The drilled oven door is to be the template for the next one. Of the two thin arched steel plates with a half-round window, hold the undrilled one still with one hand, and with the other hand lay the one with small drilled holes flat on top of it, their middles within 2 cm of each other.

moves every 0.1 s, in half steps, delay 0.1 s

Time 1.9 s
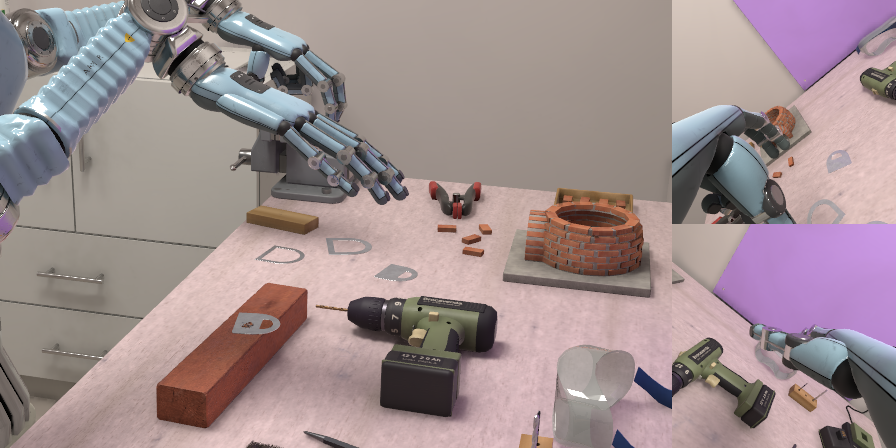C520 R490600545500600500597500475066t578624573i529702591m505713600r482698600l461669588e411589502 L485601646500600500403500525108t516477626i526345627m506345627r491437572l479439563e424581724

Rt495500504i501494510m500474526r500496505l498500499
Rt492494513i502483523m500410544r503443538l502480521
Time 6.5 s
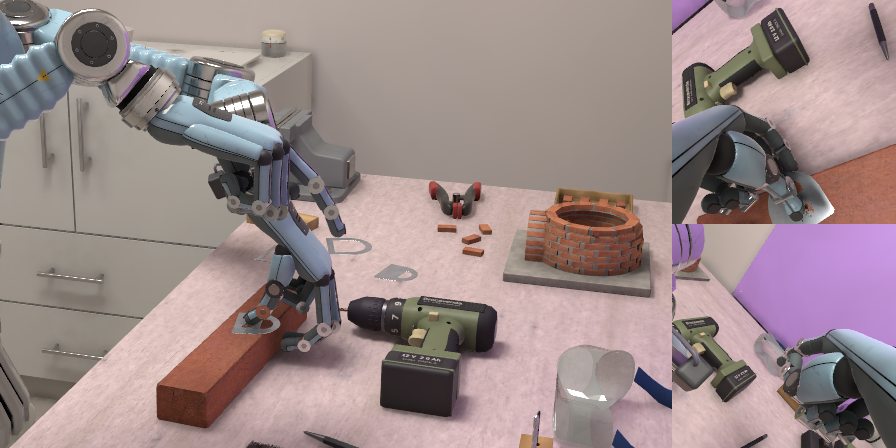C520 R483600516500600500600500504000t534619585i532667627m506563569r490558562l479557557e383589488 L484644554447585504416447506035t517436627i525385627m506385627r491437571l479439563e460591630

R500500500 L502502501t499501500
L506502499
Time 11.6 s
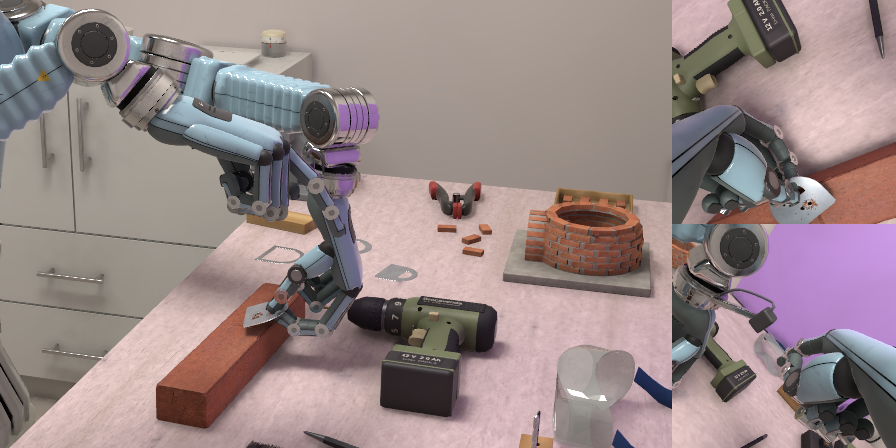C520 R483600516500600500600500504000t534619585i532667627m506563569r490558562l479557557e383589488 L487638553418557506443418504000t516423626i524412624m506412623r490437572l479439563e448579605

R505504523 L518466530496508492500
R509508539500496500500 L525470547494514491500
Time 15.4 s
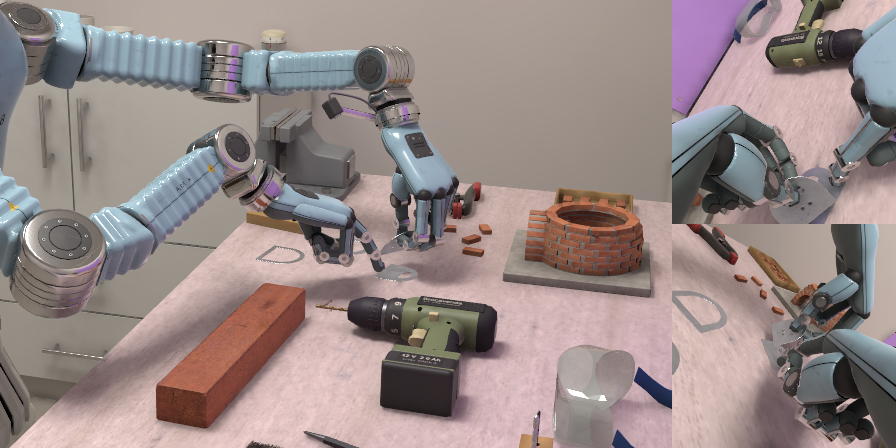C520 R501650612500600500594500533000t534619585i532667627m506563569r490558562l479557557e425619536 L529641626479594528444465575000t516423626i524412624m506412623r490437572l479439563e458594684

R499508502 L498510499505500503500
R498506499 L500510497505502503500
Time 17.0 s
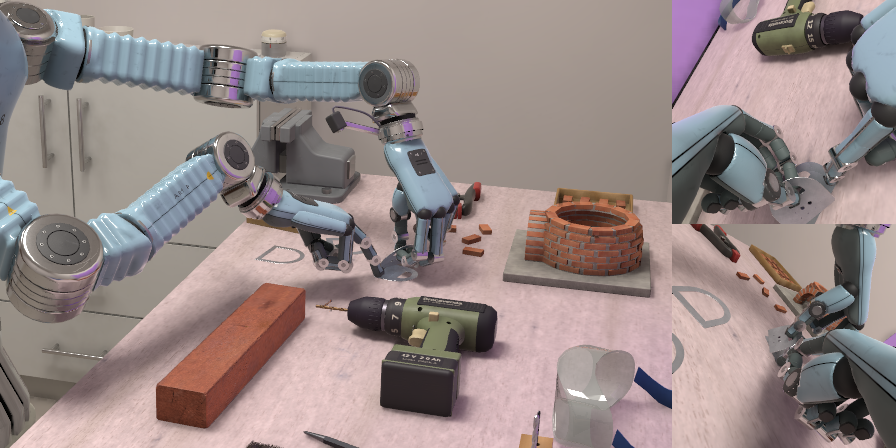C520 R501652613501600501594499533000t534619585i532667627m506563569r490558562l479557557e424620536 L529646625477592533445460573000t516425626i524411624m506411624r490437572l479439563e459595680

L502492501493500495500t500504500i500496500m500496500
Ri500498501 L503496500492500494500t500500501i501490502m500489502
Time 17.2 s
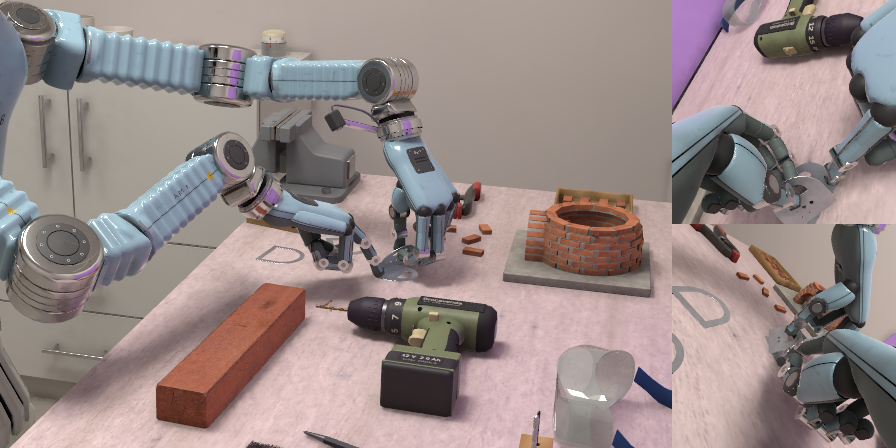C520 R501652612501600501594499533000t534619585i532667627m506563569r490558562l479557557e424620536 L529645626478592531445462574002t516426626i524408624m506408623r490437572l479439563e459595681

L505504496492500494500t500499501i501489503m500489503l501500500
L504508498493500495500t501498500i501491503m501491503
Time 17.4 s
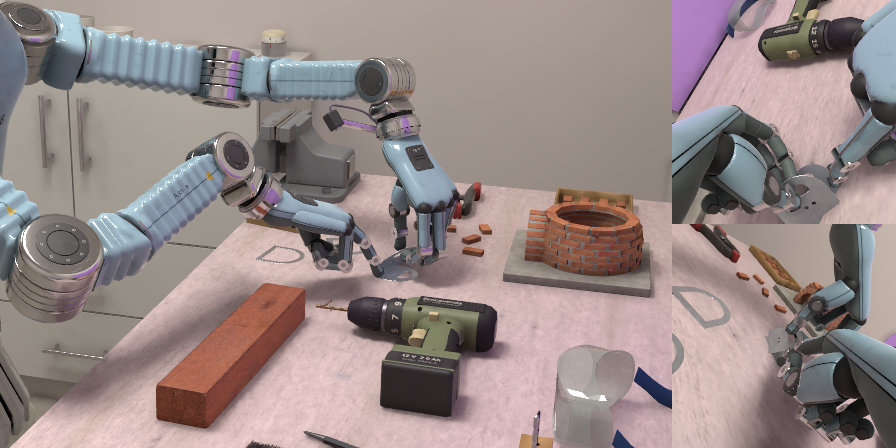C520 R501652613501600501594499533000t534619585i532667627m506563569r490558562l479557557e424620536 L529645625480594528444465575009t515428627i524403625m506402625r490437572l479439563e458596682

Ri500498501 L501510498493500495500
L501510498492500494500
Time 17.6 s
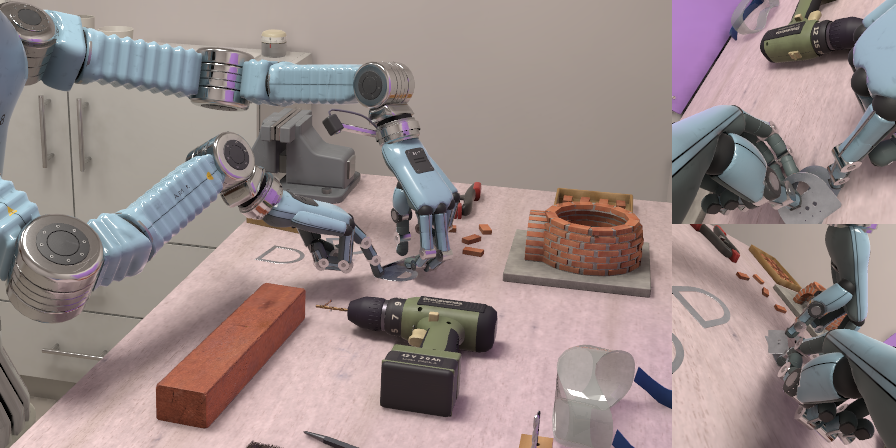C520 R501652613501600501594499533000t534619585i532667627m506563569r490558562l479557557e424620536 L530646625481595526443468576012t516426627i525397627m507397627r490437572l479439563e458597683

L501512498493500495500m500499500
L508506489495500497500
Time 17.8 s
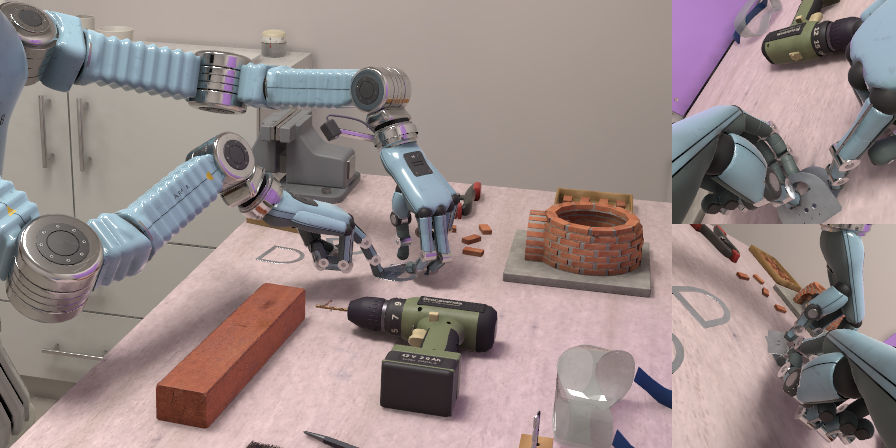C520 R501652613501600501594499533000t534619585i532667627m506563569r490558562l479557557e424620536 L530648625483596523443471577013t516426626i525396627m507396627r490437572l479439563e457598684

L514504480
L510500485
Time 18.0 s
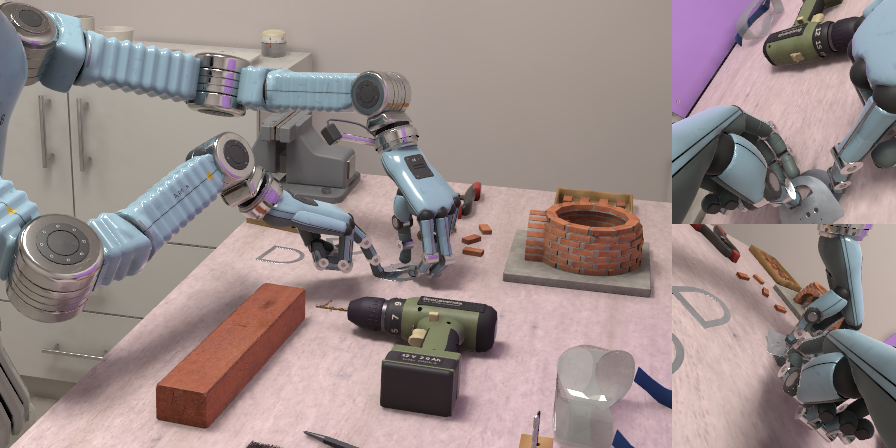C520 R501652613501600501594499533000t534619585i532667627m506563569r490558562l479557557e424620536 L531648623484596522442473577013t516426626i525396627m507396627r490437572l479439563e457599684

L503500495t500501500i500499500
Lm500499500
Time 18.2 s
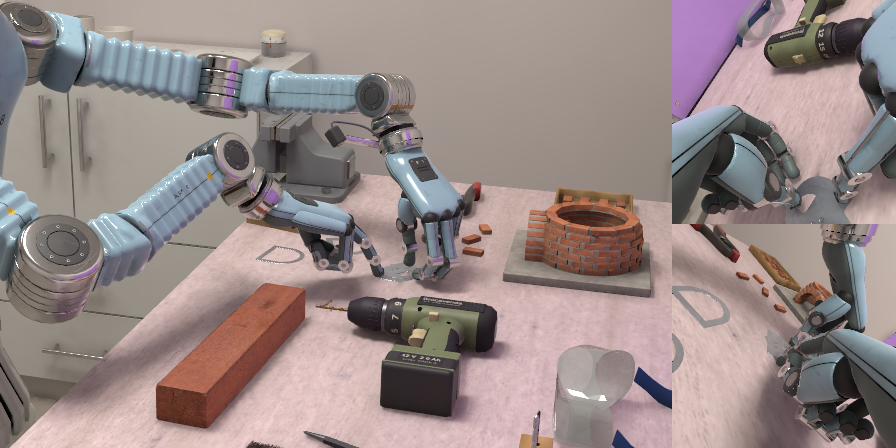C520 R501652612501600501594499533000t534619585i532667627m506563569r490558562l479557557e424620536 L532649622484596522443473577013t516426626i525396627m507396627r490437572l479439563e458599682

hold
R500500500 L498498499t500503501i501494500m500494500
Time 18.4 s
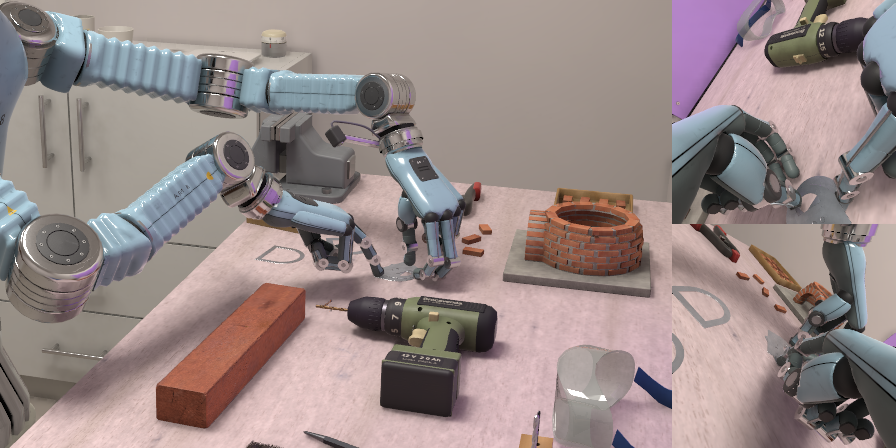C520 R501652612501600501594499533000t534619585i532667627m506563569r490558562l479557557e424620536 L532649622484596522443473577014t516426626i525396627m507395627r490437572l479439563e458599682

R500492500 L501490498t500512502i501485500m500485500
R497480500 L504480498t500514501
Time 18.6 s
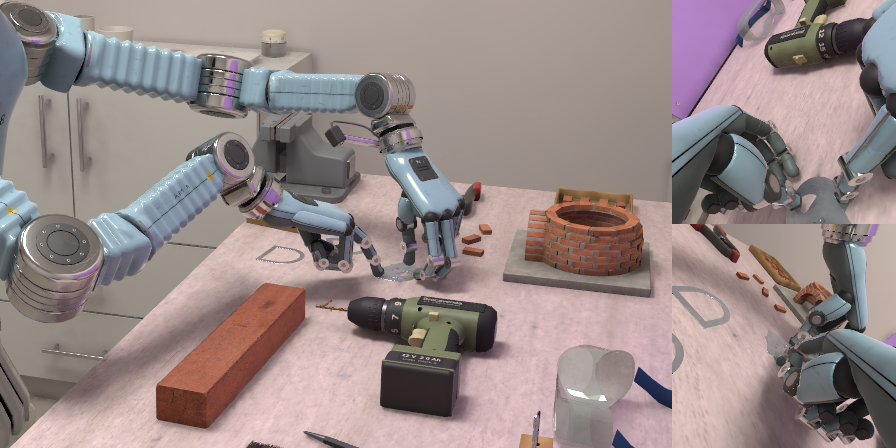C520 R501652612501600501594499533000t534619585i532667627m506563569r490558562l479557557e424620536 L532648622484596522443473577019t516428627i526393627m507392627r490437572l479439563e458599682

R491462496 L507462505t500512501i500491500
R480446493i500501499 L508448516t500504500
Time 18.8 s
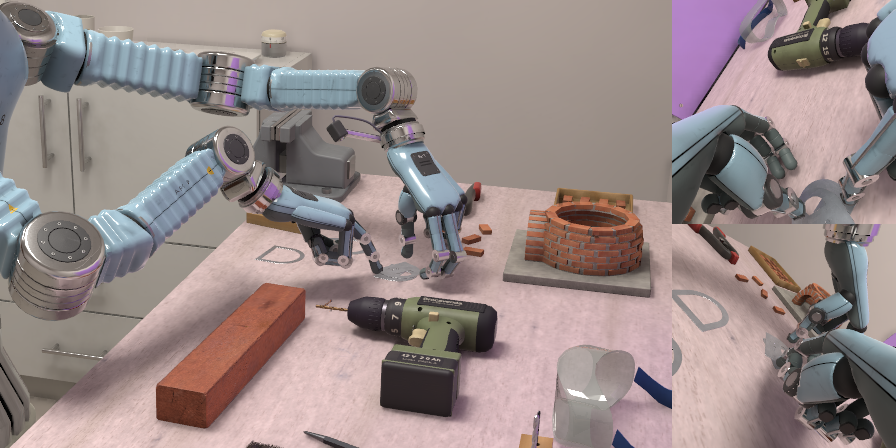C520 R501649612500600500594500533000t534619585i532665628m506563569r490558562l479557557e425619536 L533646622484596522443473577040t516438628i526382627m507382627r490437572l479439563e458598681

R470436493 L512434528t500501499
R463430493 L512430538t500499498
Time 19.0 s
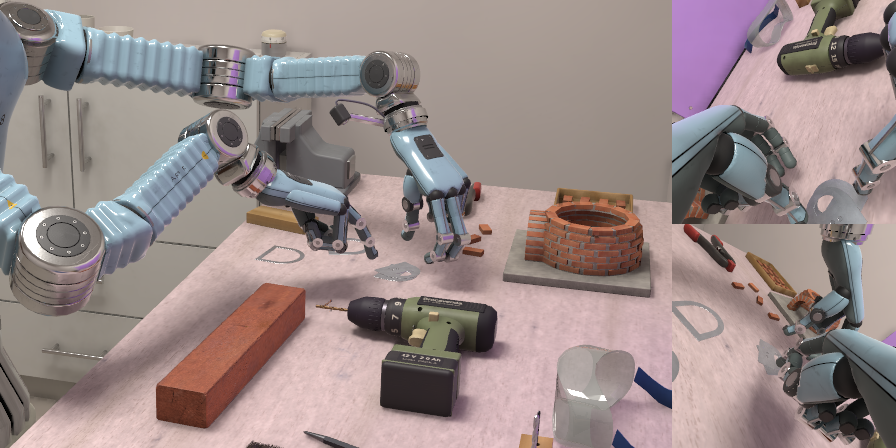C520 R498643612500600500594499533000t534619585i532666628m506563569r490558562l479557557e426617535 L534639624484596522443473577045t516442629i526381627m507380627r490437572l479439563e459596682

R457428494i500501500e510466483 L510430541
R455432495 L509434543
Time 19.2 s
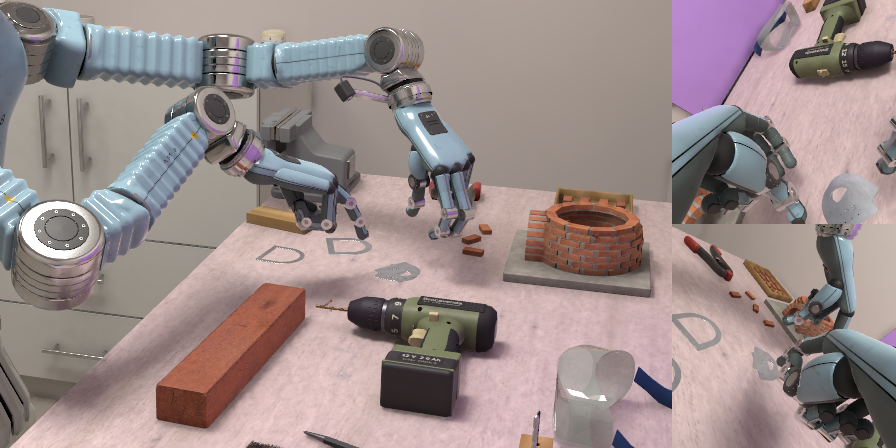C520 R494635611501600501594499533000t534619585i532666627m506563569r490558562l479557557e426615533 L536632628484596522442473577045t516442628i526381627m507380627r490437572l479439563e459592682

R462448498 L506446536
R474462499 L505462528
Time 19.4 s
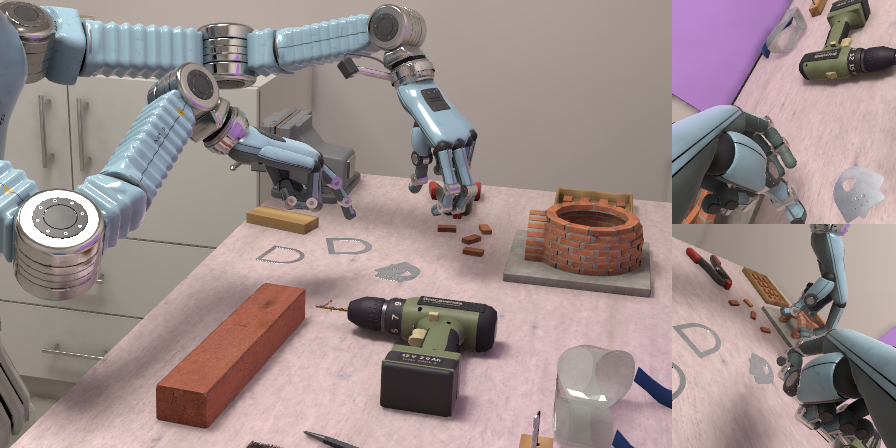C520 R489628610501600500594499533000t534619585i532667627m506563569r490558562l479557557e427611531 L537625633484596522442473577045t516442628i526381627m507380627r490437572l479439563e459588684

R486480500 L502482514
hold
